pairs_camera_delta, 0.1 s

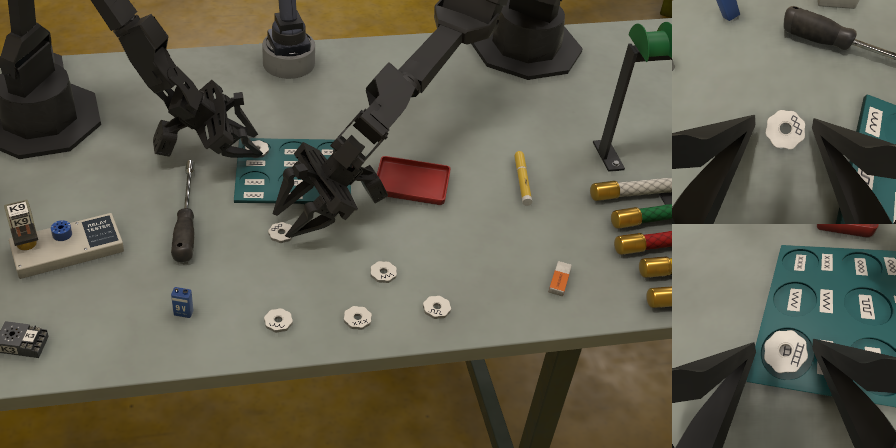R -143 -138 1693, 63 45 63, 21 69 -70, 52. L -76 -5 1549, -64 70 30, -40 -65 65, 52. Camera 1105, 3 -72 -70

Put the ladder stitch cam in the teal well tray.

R: position x=+1 y=+2 z=+2 rotation rx=+0.2 ry=+0.2 rz=-0.5 grip=-1 | L: position x=-2 y=+7 z=+11 rotation rx=+0.4 ry=+0.6 rz=+0.2 grip=+1
